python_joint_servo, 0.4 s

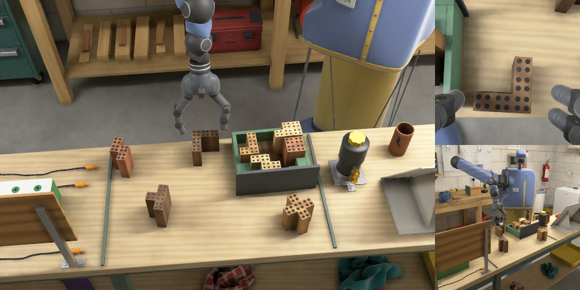R joints 131 52 -133 124 -53 3 -142, 712 -273 118, 30 17 -94, 51 -86 0, 101, tips 0 -62 177, 15 61 178, -15 61 178. Torso joints 614. Base. Camera 1534 279 1258, -53 -33 -78, -49 87 -3
arm.servo_j([2.288, 0.905, -2.322, 2.165, -0.928, 0.046, -2.484])
arm.gripper.move(0.101)
arm.move_thumb(0.000, -0.062, 0.177)
arm.move_index(0.015, 0.061, 0.178)
arm.move_middle(-0.015, 0.061, 0.178)
torso.move(0.614)
base.move(0.000, 0.000, 0.000)

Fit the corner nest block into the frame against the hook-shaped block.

arm.servo_j([2.157, 0.944, -2.220, 2.172, -0.961, -0.031, -2.511])
arm.gripper.move(0.092)
arm.move_thumb(0.000, -0.057, 0.177)
arm.move_index(0.015, 0.057, 0.178)
arm.move_middle(-0.015, 0.057, 0.178)
